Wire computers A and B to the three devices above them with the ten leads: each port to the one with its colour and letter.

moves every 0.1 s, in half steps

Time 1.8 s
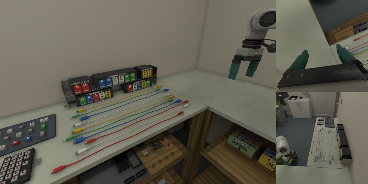C526 R618552394500600500404500474094e677498332

hold
R500506500
R500518500e500518500
R500532500e500534500
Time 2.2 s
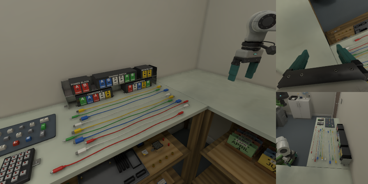C526 R618555394500600500404500474094e677499332

R500536500e500540500
R500526500e500530500
R500512498e502514500
hold
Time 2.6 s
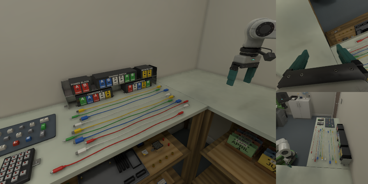C526 R618559394500600500404500474094e677506332

R500500500
hold
hold
hold
B504502503
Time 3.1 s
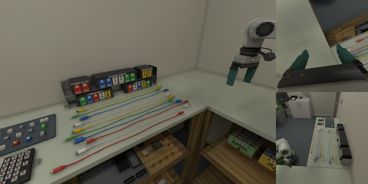C526 R618559394500600500404500474094e677505332

B510505507
B516509512
B521513516
B526516520
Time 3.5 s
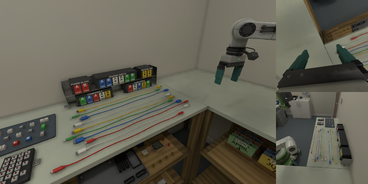C526 R603559400500600500405500470094e667506339

B530518523
B534519525
B536521527
B537522529
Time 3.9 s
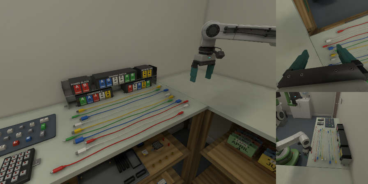C526 R575560411500600500407500462094e645505354

B537522529
B537522528
B535521527
B532519525
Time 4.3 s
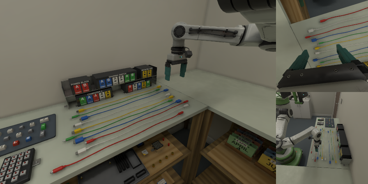C526 R545560419500600500411500454094e619505369

B528516521
B524514518
B519511514
B512507510
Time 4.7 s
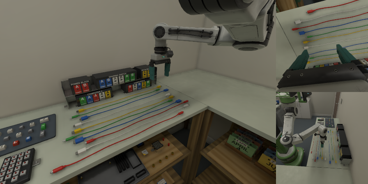C526 R526560423500600500414500450094e601505378

B506503505
hold
hold
hold
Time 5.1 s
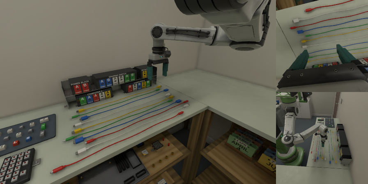C526 R525560423500600500414500449094e598505379

hold
R523496490503494504500
R549492480505490507500
R573488472510484511500
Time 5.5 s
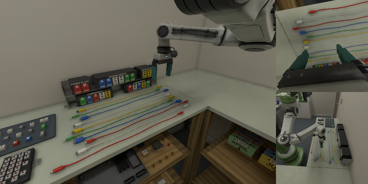C526 R530559421497600502416499446094e603506373

R584488466512480514500
R591486463512480514500
R593486463510478515500
R593486463510478515500e542488368
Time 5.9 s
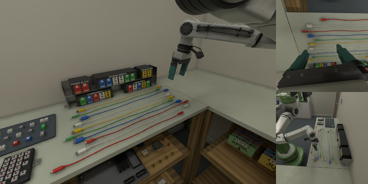C526 R548556414486599509425496434094e616506347

R593486463512478514500e531486367
R593484463512478514500
R591484463513478516500
R593484463513478516500
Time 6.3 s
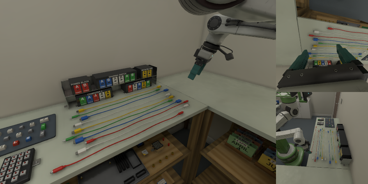C526 R571553405471594516439495421094e620503319

R593486461512478514500
R593486461512478514500
R591484461512478514500
R591484461510478515500
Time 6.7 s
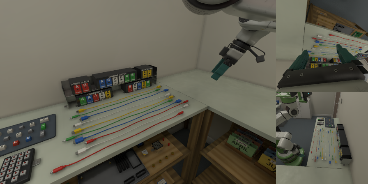C526 R590549397458589519453497412094e618503301

R589484463510478513500
R580486467510482513500
R565490473508486511500e498494486
R546492481505488507500
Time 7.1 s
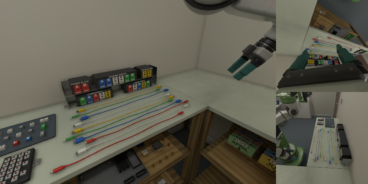C526 R606547390448583519464499407094e617502295

R530494487505492503500
R517498493
R510500496500498500500
hold
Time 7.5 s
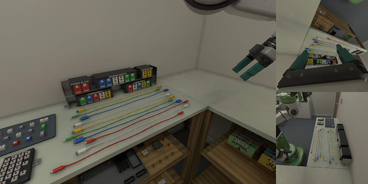C526 R610546389447583518467500406094e617502295

hold
hold
R488504512500510500460
R474512524500520500460
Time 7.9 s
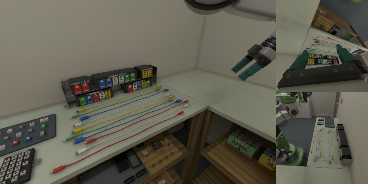C526 R608547390448583521463500407094e617502295

R461518537500528498460
R455522546498534498500e494518501
R451522548498538498460
R451522548497538496460
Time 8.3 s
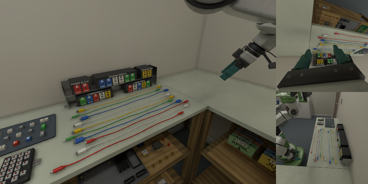C526 R598552400456584532441499419069e616506296

R451524548499538496460
R451524548500538498460
R451522546500538498466
R453522546498538498500
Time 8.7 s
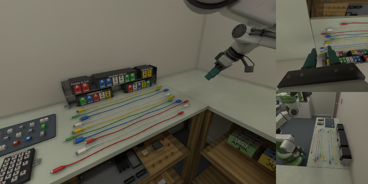C526 R588557410468585542421500439033e614514299

R451522548498538498500
R451524548498538498500
R451524546498538500500
R453522546498538500500
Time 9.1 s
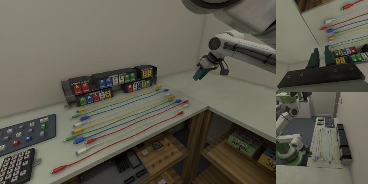C526 R579561419479586547409499459021e610524309

R455522546498538498500
R454524544498538498500
R454524544498538500500
R452522544498538500500e463544571
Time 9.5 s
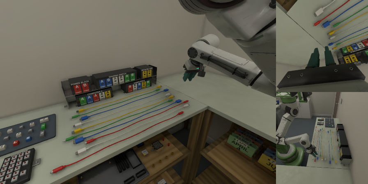C526 R569566429492587549401499486021e603536322

R452522542498538498500
R454522542498538498500
R454524542498538500500
R452524544498538500500
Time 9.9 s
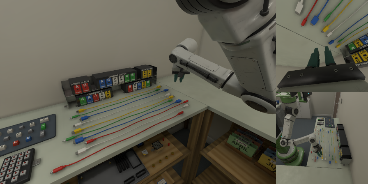C526 R559571438506588547401499514021e594544338

R452522544498538498500e448522577
R450522542498538498500e447516575
R450522542498538500500e445512572
R452524542498536502500e442508570
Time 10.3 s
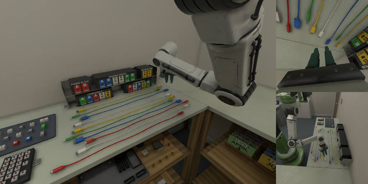C526 R547577448520589541410500544021e582548354

R452522542498536502500e442504568
R452522540498538502500e442498566
R450522540498538500500e442492566
R452522540500536500500e439488564
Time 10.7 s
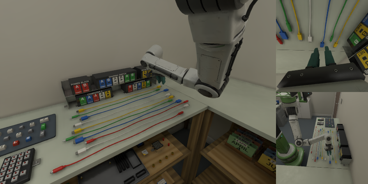C526 R538581456528590533424500565021e570547369

R452522540500536502500e439486560
R454522540498536502500
R463522534498530502500
R478520528500522502500
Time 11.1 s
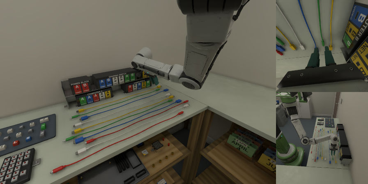C526 R528587465535591523444500583021e557544381

R497520519500512502500
R508518513
R511510506
hold
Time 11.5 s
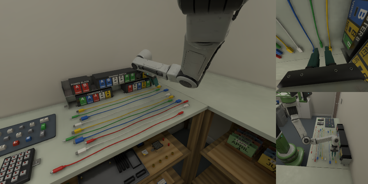C526 R529590467536591522447500585021e554543383

R502500500
hold
hold
R511518504
R522536509
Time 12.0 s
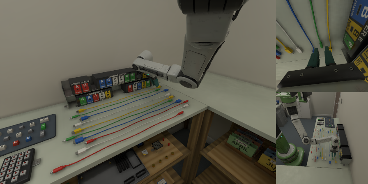C526 R531593468536591522447500585021e554543383

R524544508e503502495
R519544505e502502498
R511534504e498504498
R504522501e496504499
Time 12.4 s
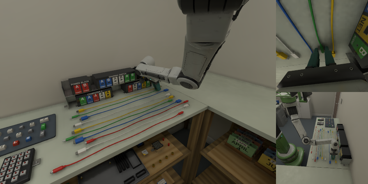C526 R534601469536591522447500585021e554544382

R500508500502502500500e498502500
R500502500
R500502500500500500500
R500502500500500500478
R500502500500500500500
hold
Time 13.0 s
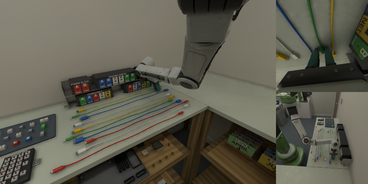C526 R534601469536591522448500585022e554544382

hold
hold
hold
hold
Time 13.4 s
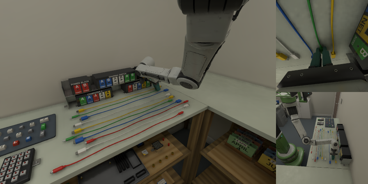C526 R534601469536591522448500585010e554544382

hold
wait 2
R500476500
R500454500500496500500
R498454502500482500500
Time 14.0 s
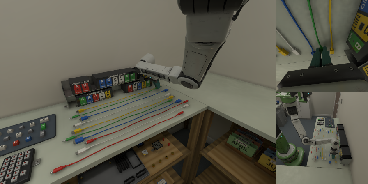C526 R534596470536591523447500585010e555543382

R496474503500470500500
R494486503500464500500e529498489
R494492501500464500500e529498489
R494496501500464500500e526498488
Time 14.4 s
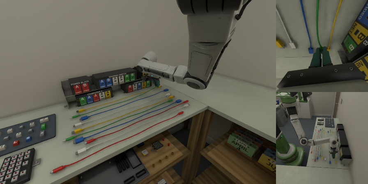C526 R533593470528591532426500567010e561543380

R492496501500462500500
R492496503500462500500
R494496503500464500500
R494496501500464500500
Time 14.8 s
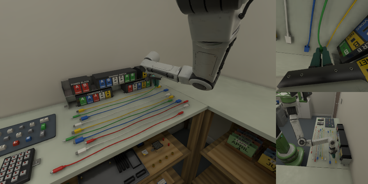C526 R531592471519591538410500544010e566543377

R492494501500462500500
R492496501500462500500e529490493
R492496501500464500500e530488495
R494496499500464500500e527488494
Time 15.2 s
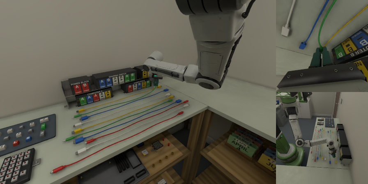C526 R530591471508590542402500518010e571542375

R492496499500464500500
R492496499500462502500
R492496499500462502500
R492494499500464500500
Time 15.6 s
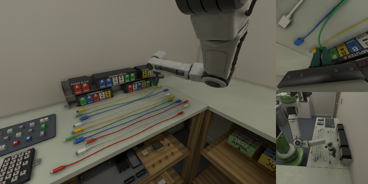C526 R528590471496590543400500490010e576539374

R492496499500464500500
R494496499500462500500e523476506
R494494499500462500500
R494494499498464500500
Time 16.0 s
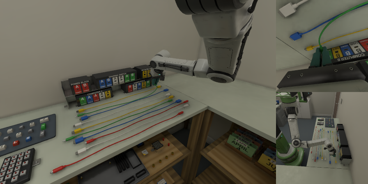C526 R526589471485590540407500464010e581535375

R490500500498466500500
R488516512500474500500
R483532523500486500500
R484528525
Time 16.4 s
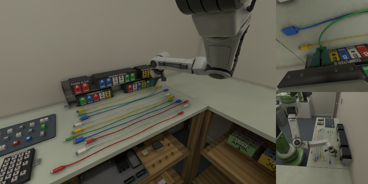C526 R523594474479591536414500449010e580532378

R487516518
R494506511
hold
R498498502
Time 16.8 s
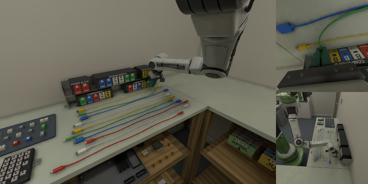C526 R522595476479591536414500450010e577532381

hold
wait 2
R498500500
R495500505500498500500
R493498507
